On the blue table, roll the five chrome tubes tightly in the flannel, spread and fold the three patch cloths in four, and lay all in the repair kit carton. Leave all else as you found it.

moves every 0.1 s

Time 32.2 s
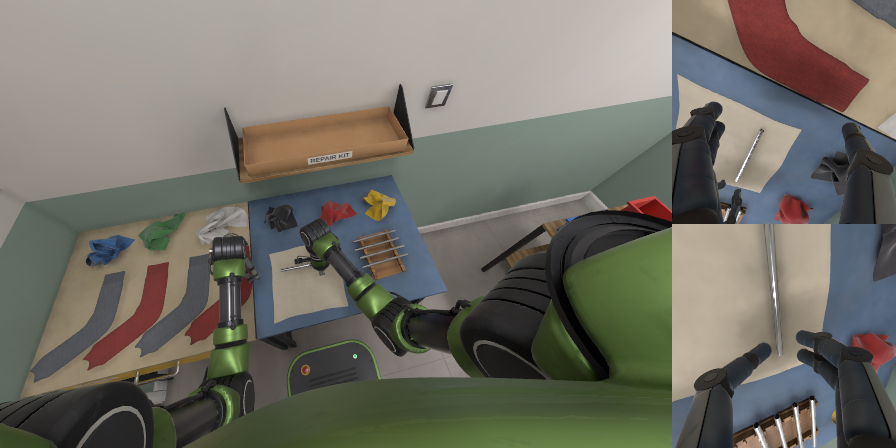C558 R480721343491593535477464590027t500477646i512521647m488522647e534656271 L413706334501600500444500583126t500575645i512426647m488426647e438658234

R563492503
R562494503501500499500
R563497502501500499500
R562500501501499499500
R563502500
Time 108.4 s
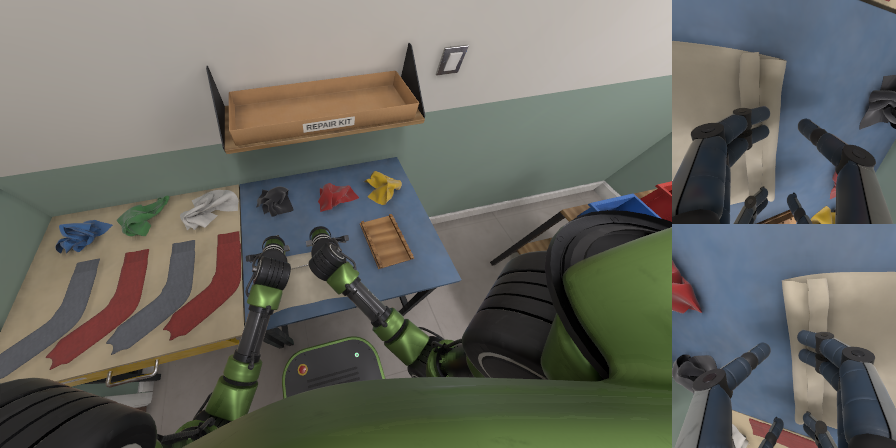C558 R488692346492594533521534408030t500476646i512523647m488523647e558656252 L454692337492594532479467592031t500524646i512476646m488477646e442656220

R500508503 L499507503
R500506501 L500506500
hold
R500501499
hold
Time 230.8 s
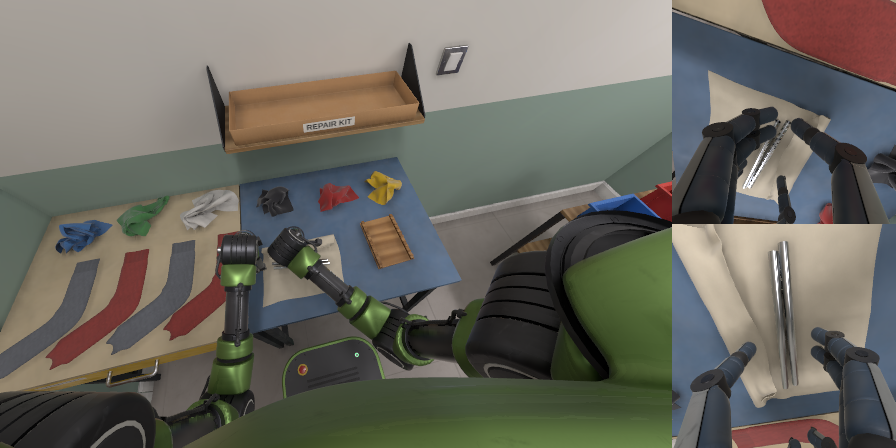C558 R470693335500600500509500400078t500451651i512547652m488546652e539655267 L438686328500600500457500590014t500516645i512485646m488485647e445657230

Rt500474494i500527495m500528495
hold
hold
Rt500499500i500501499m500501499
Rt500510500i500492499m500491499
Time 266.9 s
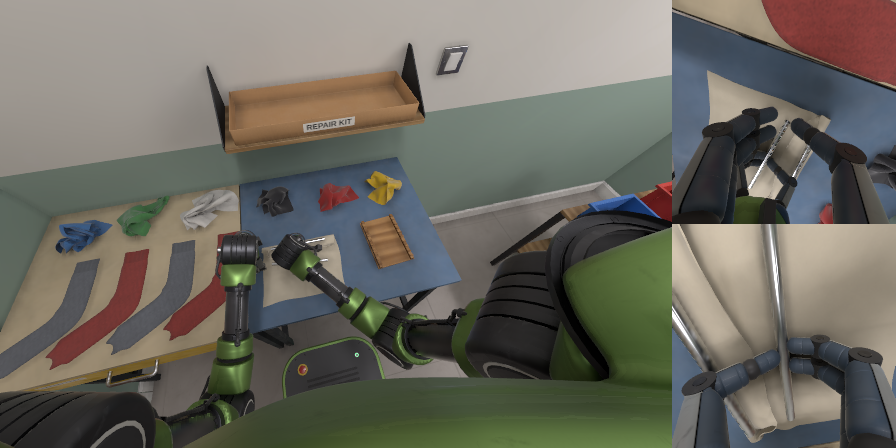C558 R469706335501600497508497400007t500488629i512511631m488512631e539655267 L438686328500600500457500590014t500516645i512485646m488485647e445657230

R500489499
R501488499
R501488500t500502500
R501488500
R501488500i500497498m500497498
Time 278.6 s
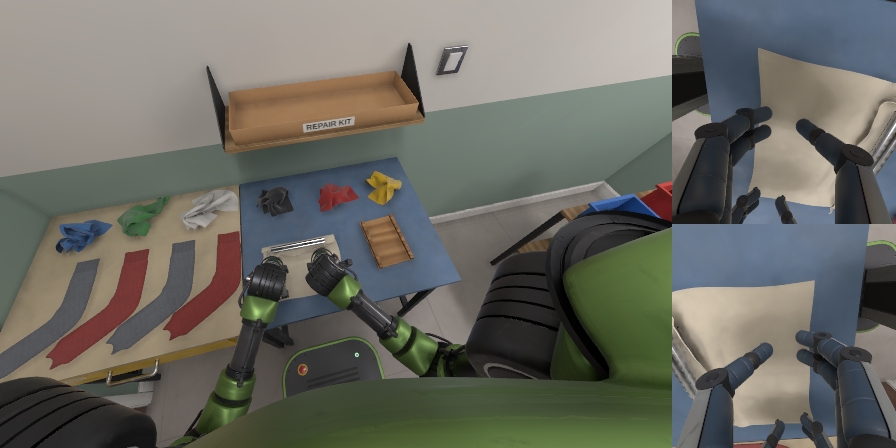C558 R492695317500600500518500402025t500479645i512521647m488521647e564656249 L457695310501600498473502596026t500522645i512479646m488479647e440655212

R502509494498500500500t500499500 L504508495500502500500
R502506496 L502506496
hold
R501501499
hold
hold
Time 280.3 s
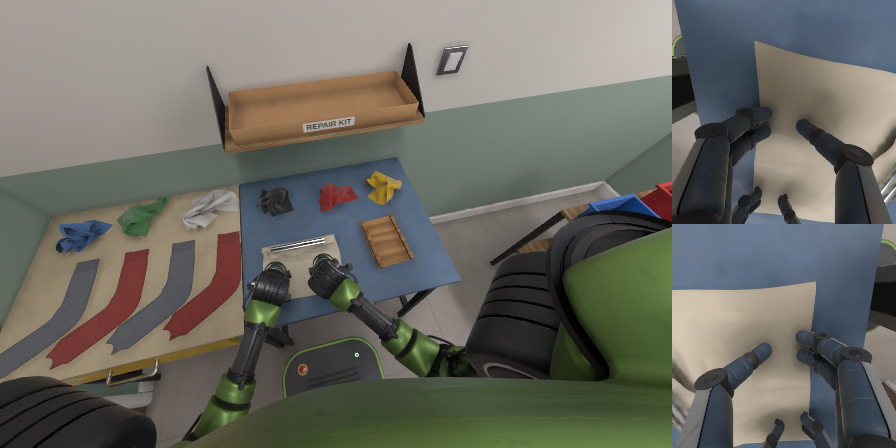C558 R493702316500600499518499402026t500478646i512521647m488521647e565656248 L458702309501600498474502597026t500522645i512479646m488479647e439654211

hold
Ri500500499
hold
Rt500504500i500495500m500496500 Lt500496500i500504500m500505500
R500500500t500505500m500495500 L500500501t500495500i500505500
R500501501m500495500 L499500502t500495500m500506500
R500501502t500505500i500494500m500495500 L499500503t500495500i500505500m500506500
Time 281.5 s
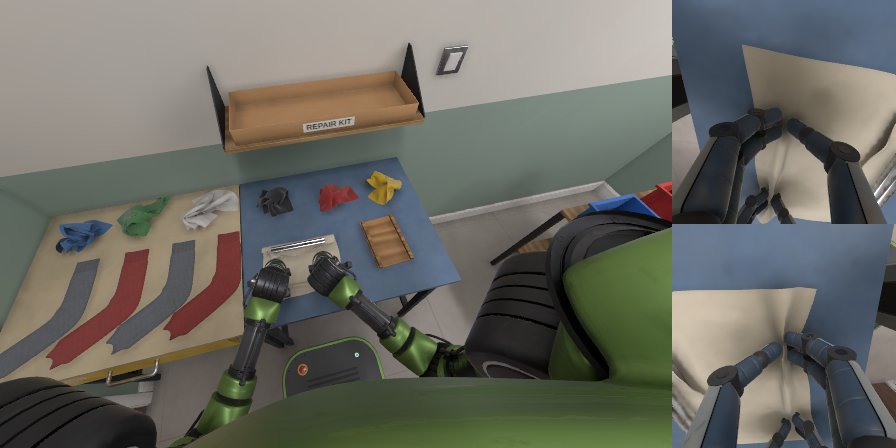C558 R493702318500600499518499402002t500490645i512508647m488510647e563656249 L458702311501600498474502597002t500510646i512490647m488492647e440655213

R500500503t500505500i500495500m500495500 L499500502t500495500i500505500m500506500
R500501503t500505500i500495500m500495500 L499500502t500495500i500505500m500506499
Rt500505500i500494500m500495500 Lt500495500i500505500m500505499
Rt500505500m500494500 L500500501t500494500i500505500
Rt500502499i500497499m500497499 Lt500496499m500502499
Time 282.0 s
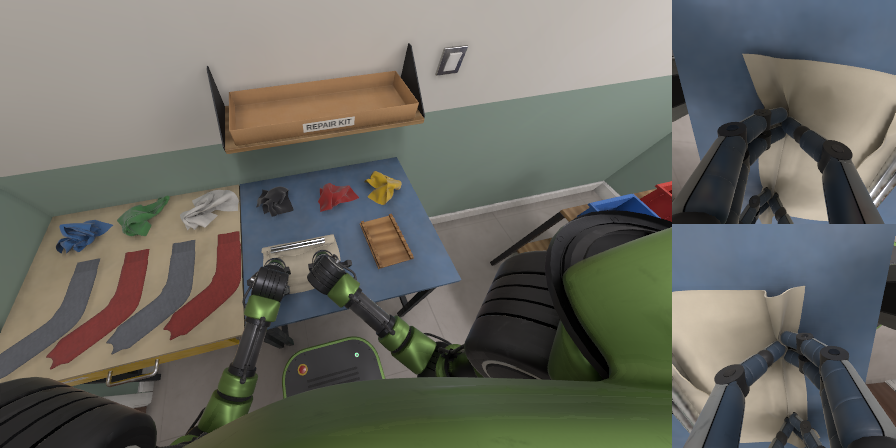C558 R492702319500600499518499402000t500493647i512505648m488506648e563656249 L457702313501600498474502597000t500506647i512495648m488496648e440655214

Rt500510495i500492496m500492496 L500501500t500492496i500506497m500508497
R500502500t500516492i500487494m500487494 Lt500486492i500511494m500513494
Rt500519490i500484492m500484492 Lt500482490i500514493m500517493
Lm500516493
Rm500485493
hold
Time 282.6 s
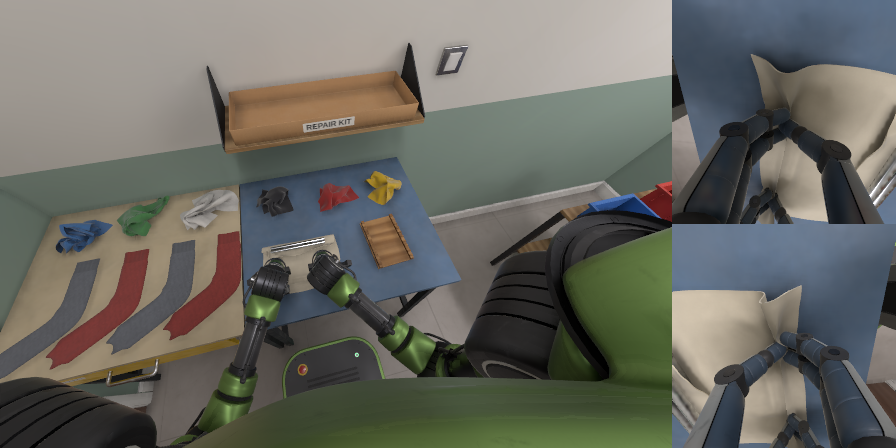C558 R492702319500600499518499402000t500494646i512504647m488505647e562656249 L457702312501600498474502597000t500503645i512498646m488499647e440655214

hold
hold
R501499500501500500500 L500498500502501501500
R501497500503500501500 L500496500503501501500
R500494500506499501500 L500493500505501501500
R500491500507499502500 L500491500507501502500
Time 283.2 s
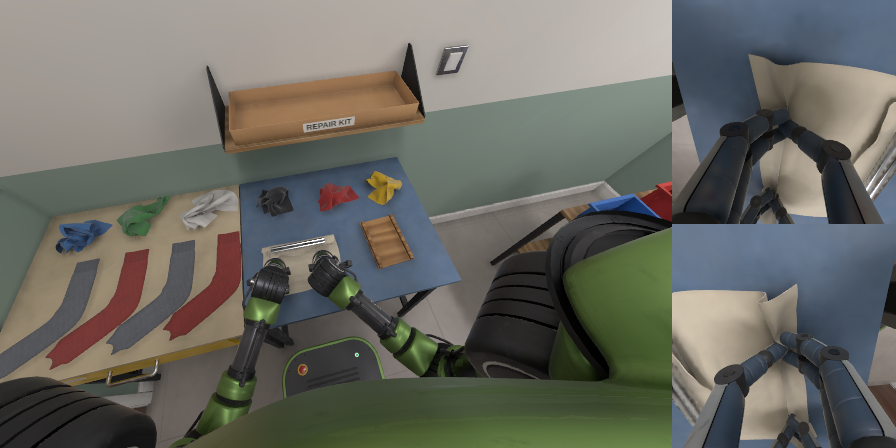C558 R492701319499600503519503402000t500494646i512504647m488505647e564656248 L457701312500600502475498597000t500503645i512498646m488499647e440655212

R499489501508499502500 L500489501508501502500
R500488502508499502500 L500488502509500502500
R499488503508499502500 L499488503508500502500
R500489502507500502500 L499489503507500502500
R500492502506500501500 L500491503506501501500
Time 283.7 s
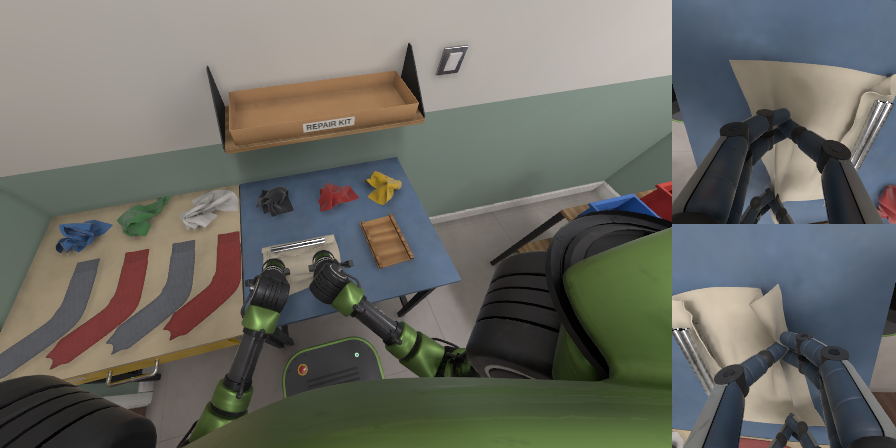C558 R492696321496599514519514403000t500494646i512504647m488505647e567655247 L457696314496599514476486596000t500503645i512498646m488499647e438653208

R499493501504500501500 L500494501504501501500
hold
R500498500501500500500 L500498500t500502501i500498501m500497500
hold
Lt500502500
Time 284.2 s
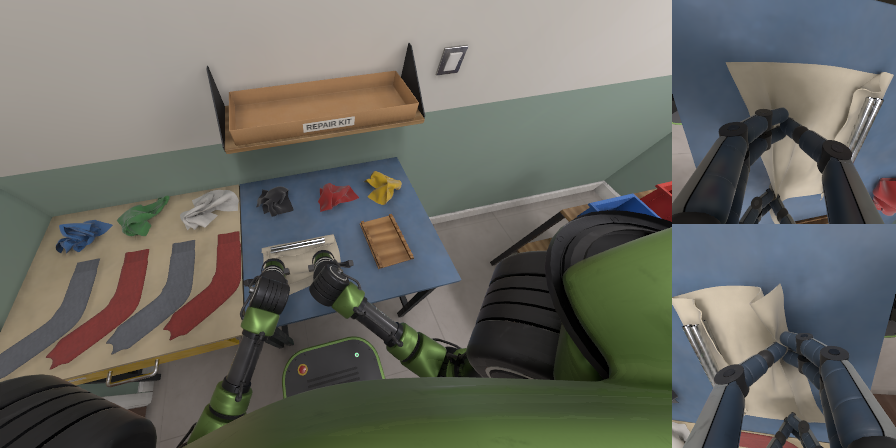C558 R492695321496598517519517403000t500494646i512504647m488505647e568655247 L457695315496599516477483596000t500505645i512496647m488496647e437653207

Lt500501500
Lm500500499
L500500499t500499500i500501499m500501499
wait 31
L501501499499498500500i500500499m500500499
L502502498497496499500t500506500i500494500m500494500
L503504498495494498500t500514500i500486500m500486500
L503505497492492497500t500518500i500484500m500484500
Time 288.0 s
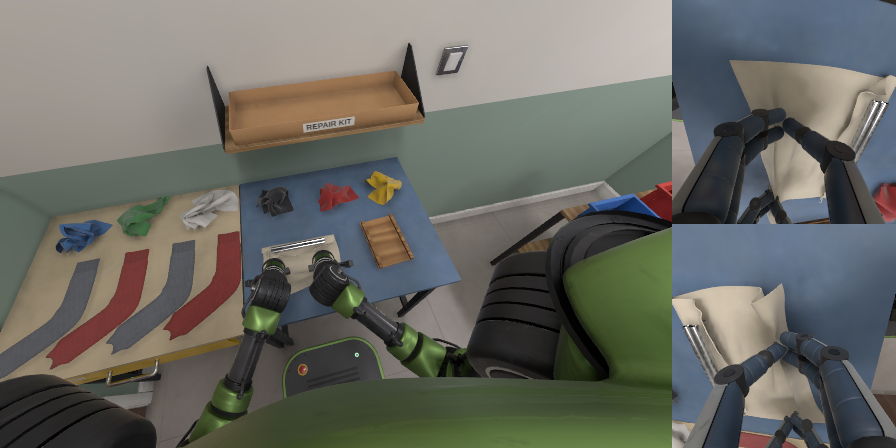C558 R492695321496598517519517403000t500494646i512504647m488505647e568655247 L457696314496599513473486595001t500510645i512491646m488491646e437654209

L504506497490490497500i500487500m500487500
L504508498489489497500
L504509498491490497500
L503509499494493498500
L502509499497496499500
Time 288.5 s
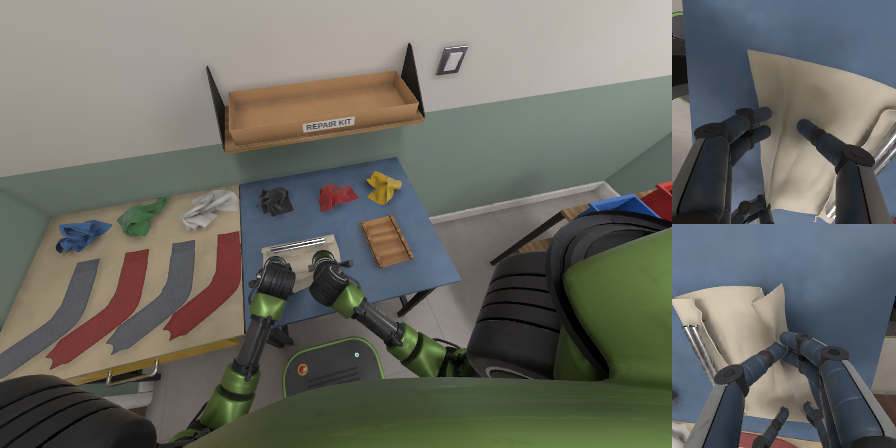C558 R492695321496598517519517403000t500494646i512504647m488505647e568655246 L459699313500600500459500591027t500523645i512479646m488479646e440655216

L502509499
L501507498
L501505499
hold
hold
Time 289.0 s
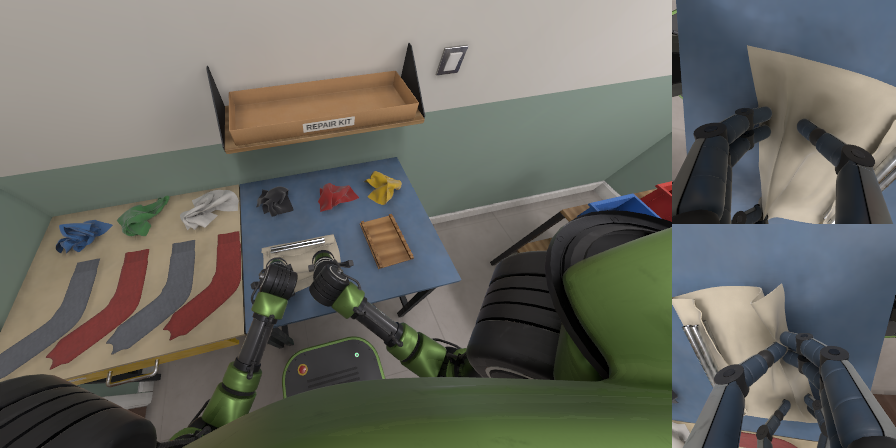C558 R492695321496598517519517403000t500494646i512504647m488505647e568655247 L459702313500600498458502591027t500523645i512478646m488478646e440655216

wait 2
L500501500t500496500i500504500m500504500
L499501501
L499501502t500496500i500504500m500504500
L498501503t500496500i500504500m500504500
L498501503t500496500i500504500m500504500
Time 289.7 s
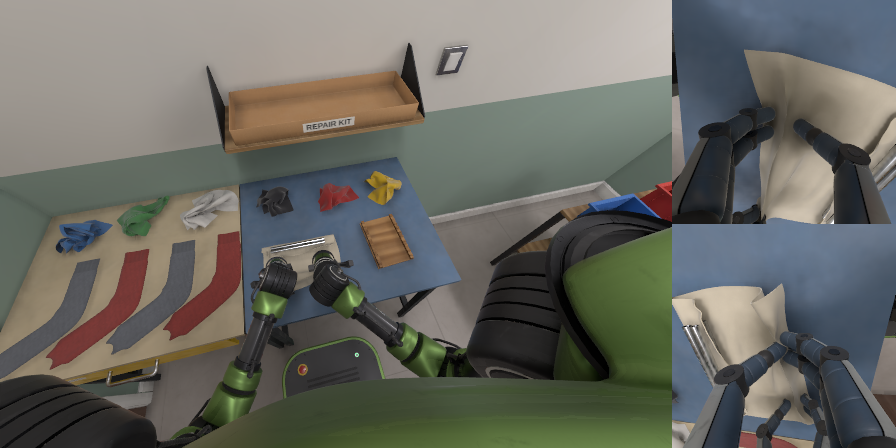C558 R492695321496598517519517403000t500494646i512504647m488505647e568655247 L459702314500600499458501591019t500518645i512483646m488483646e440655217

L498501503t500496500i500504500m500504500
L499501503t500496500i500504500m500504500
L499501503t500496500i500504500m500504500
L498501503i500504500m500504500
Lt500497501i500504501m500504501
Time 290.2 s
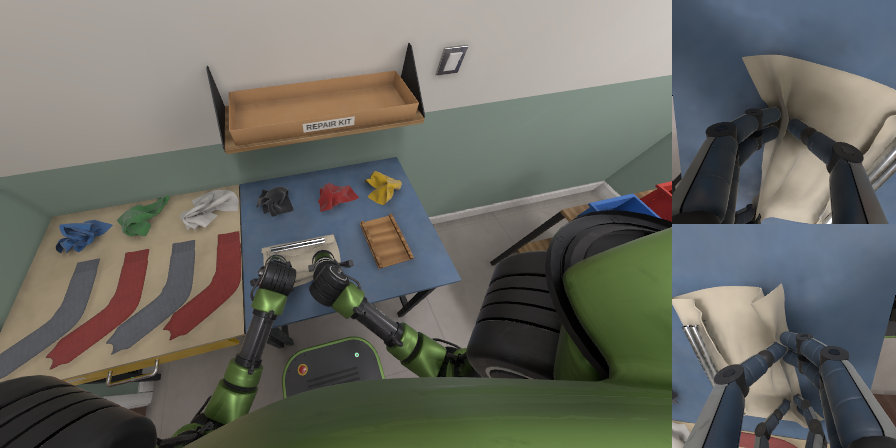C558 R492695321496598517519517403000t500494646i512504647m488505647e568655247 L458702316500600499458501591007t500512645i512488646m488488646e441656218

L499501501t500497501i500504501m500504501
Lt500497500i500504500m500504500
L499501500t500495500i500505500m500505500
Lt500495500i500506500m500506500
hold
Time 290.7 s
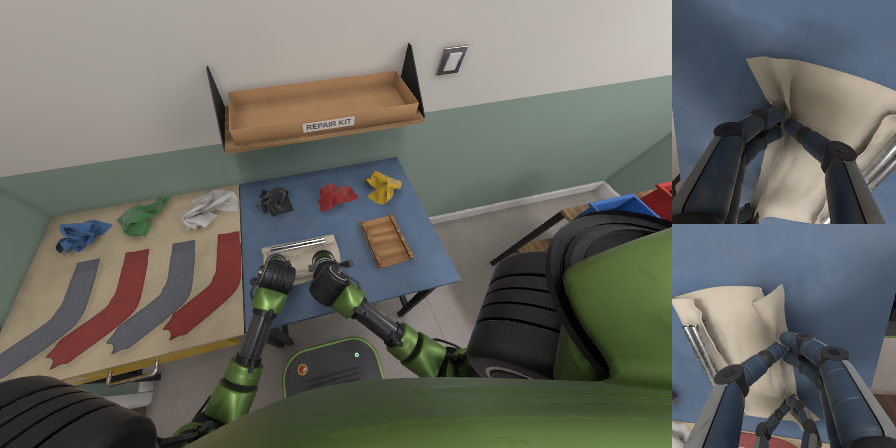C558 R492695321496598517519517403000t500494646i512504647m488505647e568655247 L458702316500600499458501591000t500508646i512493647m488493647e441656219

Lt500494500i500506500m500506500
Lt500494498i500505498m500505498
Lt500487494i500510495m500510495
Lt500481490i500515492m500516492
Lt500480489i500516492m500517492
Lt500481490
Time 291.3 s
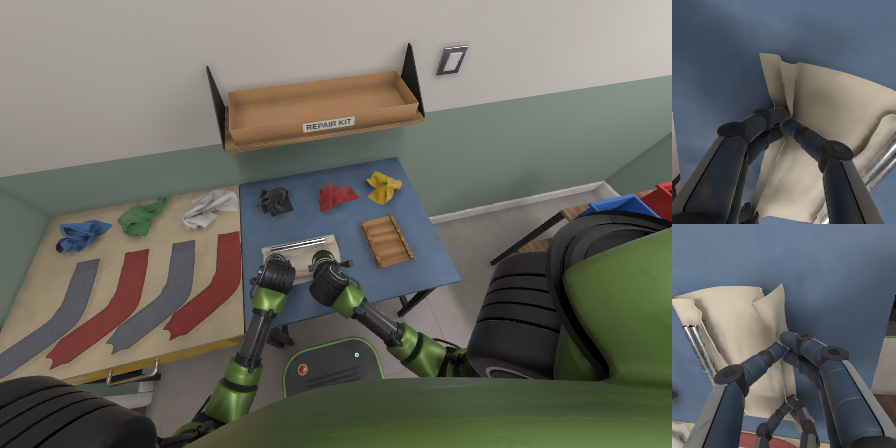C558 R492695321496598517519517403000t500494646i512504647m488505647e568655247 L458702316500600499458501591000t500507646i512494647m488494647e441656219

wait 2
R500499500 L500499499501501501500
R500497500501500500500 L499495498503501501500
R500495500 L498490499505502502500
R500494499502500500500 L498485499508503502500
R500493500502499501500 L498482500510504503500
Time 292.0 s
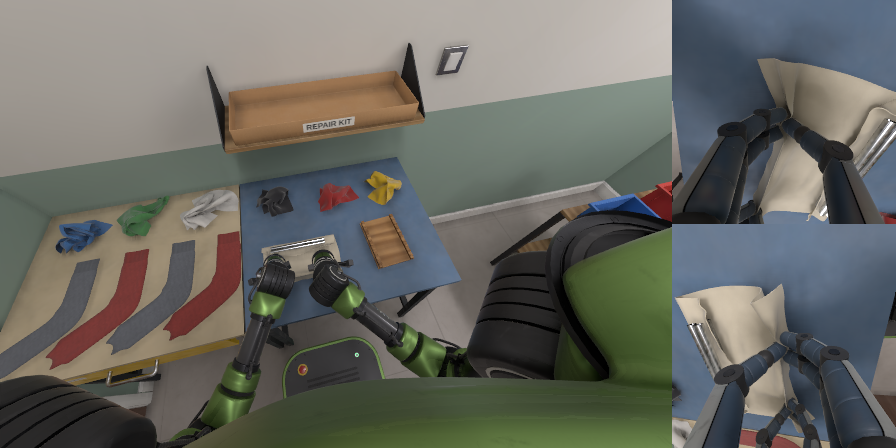C558 R492694322496598518519518404000t500494646i512504647m488505647e568655247 L457699316499600504460496592000t500507646i512494647m488494647e440655216

R500492500 L498481501511505503500
R500491501502499501500 L498481502511505503500
R500490502 L497481503510505503500
R499486504502500500500 L497480505508504503500
R498482507503500500500 L496480507506504502500
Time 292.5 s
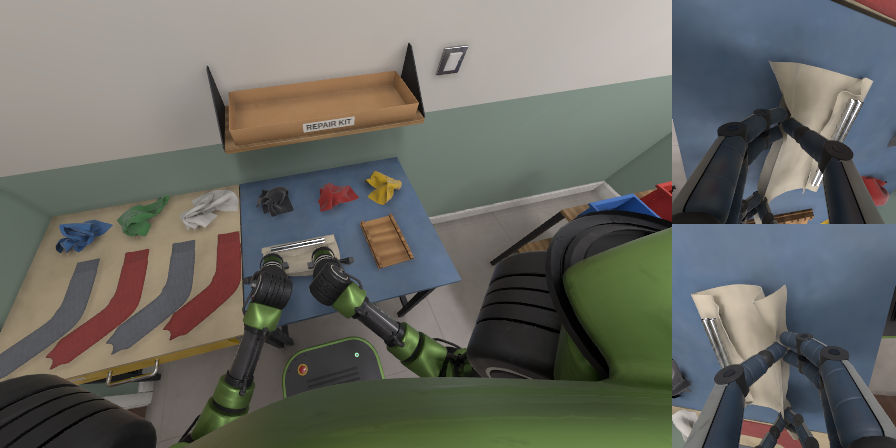C558 R492690323495598520520521404000t500494646i512504647m488505647e568655247 L456691318495598519468480593000t500507646i512494647m488494648e438654210

R497480510504500501500 L496481509504503502500
R497480513 L495482511503503501500
R497481514 L495484512502503501500
R497481516501500500500 L495484513501503501500
R497482517 L495485515500503501500
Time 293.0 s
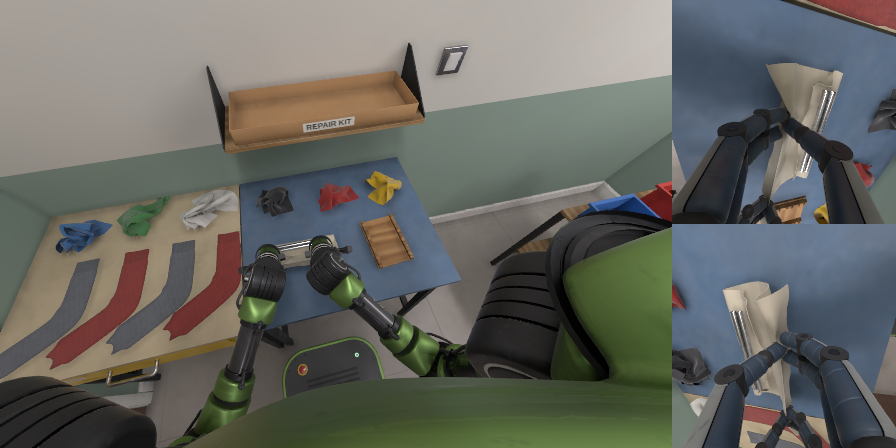C558 R490681328494597524520525405000t500494646i512504647m488505647e563656249 L454683323494597524473476593000t500507646i512494647m488494648e439655213

R497484518499500499500 L494485515498502500500
R496485519497500499500 L494486517497502500500
R496487520 L494488517497503500500
R496488521496500499500 L494489519496502500500
R496489521494500498500 L494490519494501499500
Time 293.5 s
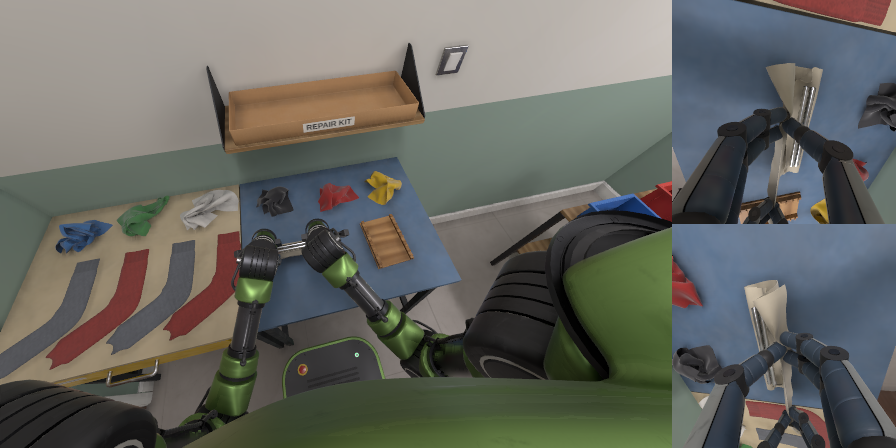C558 R488674338495598520520520404000t500494646i512504647m488505647e554657255 L452677331496598519477480595000t500507646i512494647m488494647e443656223

R496490522493500498500 L494491520493500499500
R496492523493500498500 L494493520492500499500
R496494524493501498500 L494495521492500498500
R496496524492501498500 L494496521492500498500
R496498524492500497500 L494498521492500498500
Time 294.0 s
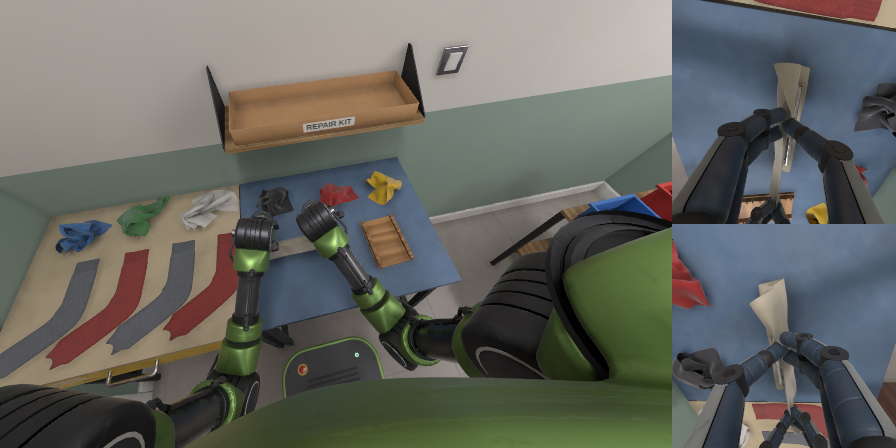C558 R485672348497600508520508402000t500494646i512504647m488505647e543656267 L450675340498600508477492597000t500507646i512494647m488494648e446656239

R495499524492500498500 L493500521492500498500
R495501524492500497500 L494501521491500498500
R496502524491500498500 L494502521491500498500
R496503524491500498500 L494503521491500498500
R496504524491500498500 L494504520491500498500
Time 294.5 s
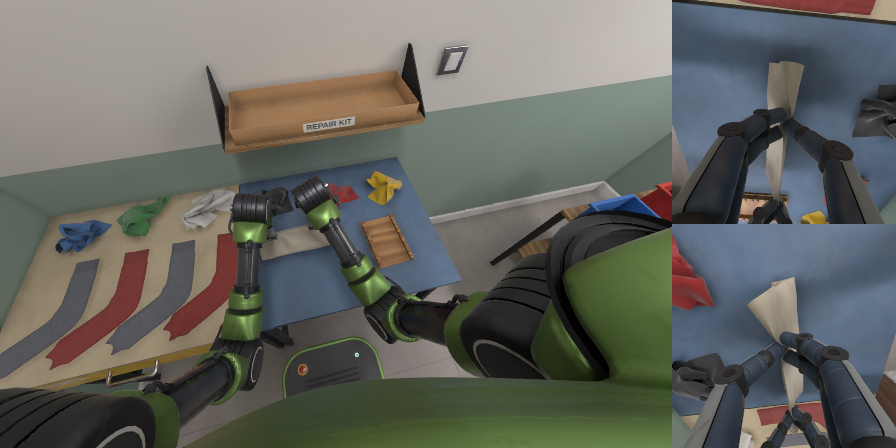C558 R483673358501600495521495402000t500494646i512504647m488505647e535652280 L448676349502600495477506597000t500507646i512494647m488494648e447654254

R496506523492500498500 L494506520491500498500
R496509522492500498500 L494508519492500499500
R496511521492501498500 L494510518492500498500
R496512521492501498500 L494511517492499498500
R497514520492500498500 L495512517492499498500
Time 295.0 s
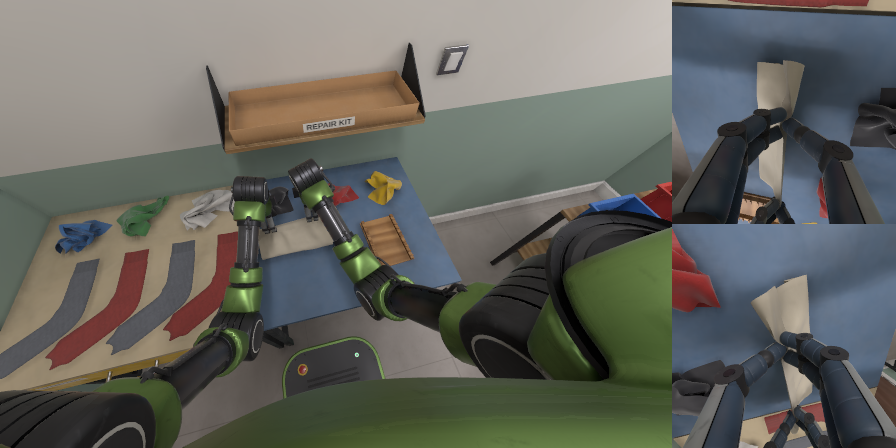C558 R480677367504598482520482404000t500494646i512504647m488505647e529647291 L446680357505598482477519595000t500506646i512494647m488494648e446649267

R497516518493500498500 L495514516492500499500
R498518517493500498500 L496515514493500499500
R498518515494500498500 L496516513494500499500
R498518513495500498500 L496516511495500499500
R498518511496500499500 L496516508496500499500
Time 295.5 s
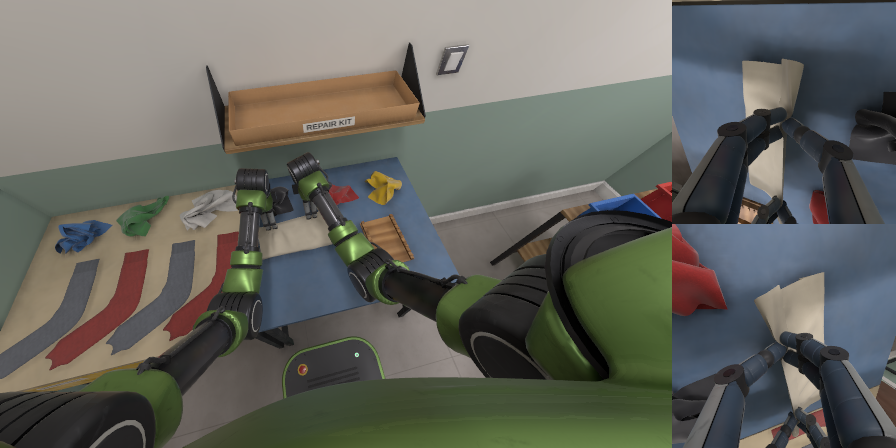C558 R479685374507596472520471406000t500494646i512504647m488505647e525641300 L444687363507596472478529593000t500506646i512494648m488494648e445645277

R499516508 L497513506497500499500
R501512505 L498510503
R502507502499500499500 L499505501
hold
hold
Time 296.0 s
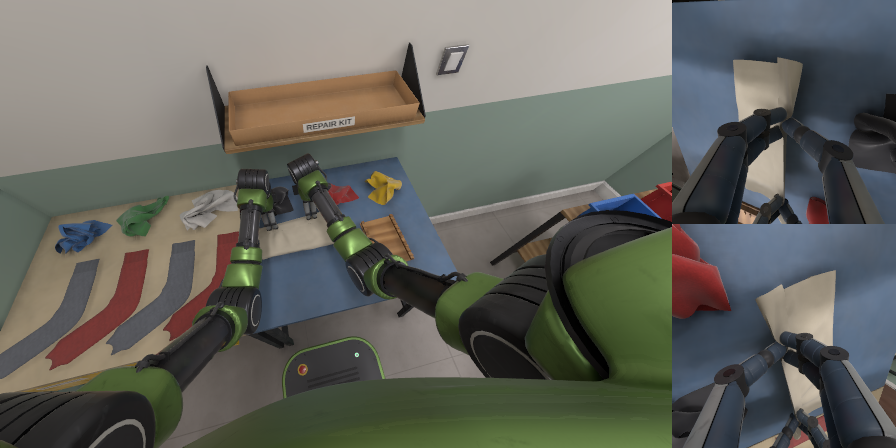C558 R479689376507595470520469407000t500494646i512504647m488505647e524639303 L444690365507595470478531593000t500506646i512494648m488494648e445643279

hold
R501500500501501500500
hold
R501501500 L499502499
R502503500501500500500 L499503500501499501500
R502506501502500500500 L499506500502498501500
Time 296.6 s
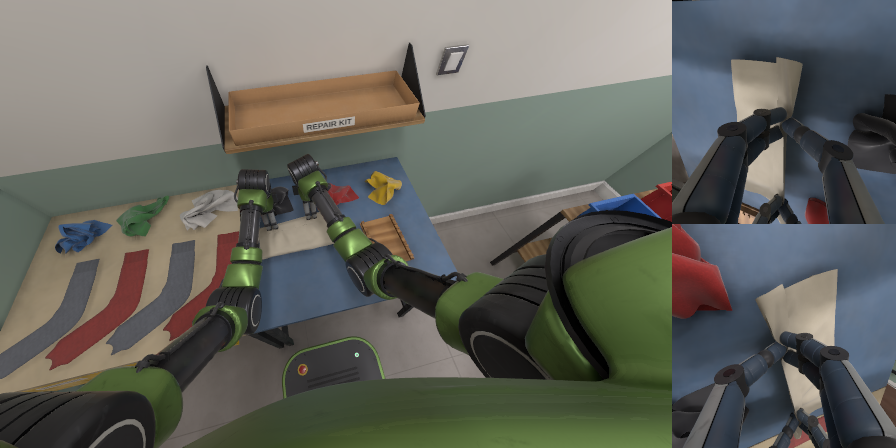C558 R478689376507595471520470407000t500494646i512504647m488505647e524639303 L444691365507595471477530593000t500506646i512494648m488494648e445643279

R501509502503500501500 L499507500503498501500
R501510501504500501500 L499509500503498502500
R501512501505500501500 L499510500504498502500
R502512500505500501500 L499511498504498502500
R502513499505500501500 L499511497505498502500
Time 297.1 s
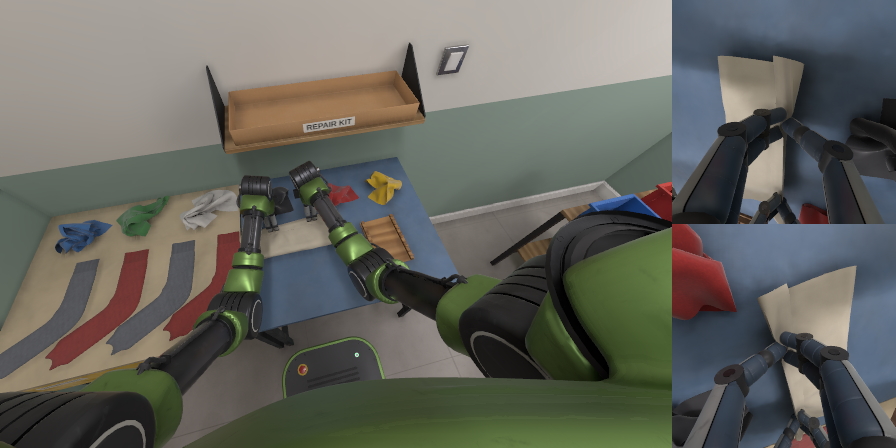C558 R478694377505597476520475405000t500494646i512504647m488505647e525641300 L444694366506597476475525593000t500506646i512494648m488494648e445645277

R502512498505500501500 L500511495505498502500
R502512496505500501500 L500510494505498502500
R503511495505500501500 L500509493504498502500
R503509493505501500500 L501508492504499501500
R504507493504501500500 L501506492503500501500
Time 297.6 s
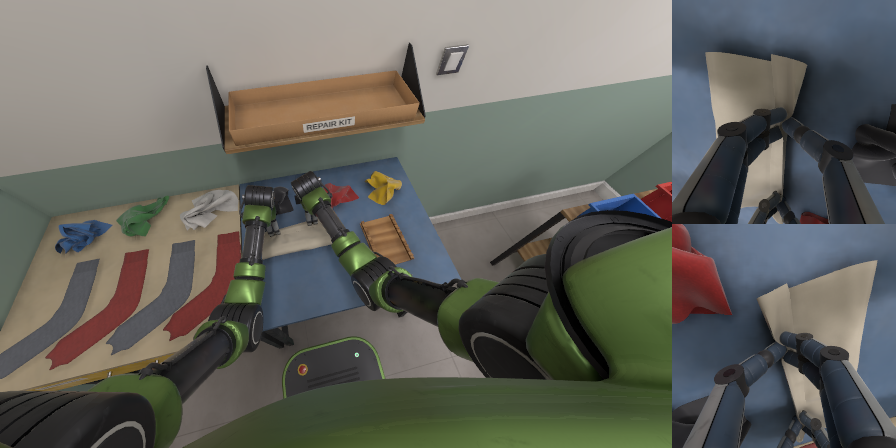C558 R478699376504599483520483404000t500494646i512504647m488505647e527644296 L444699364504598483472518594000t500506646i512494647m488494648e446648271

R503504494 L501504493503500501500
R503502496 L500502495
R502501498501500500500
hold
hold
hold
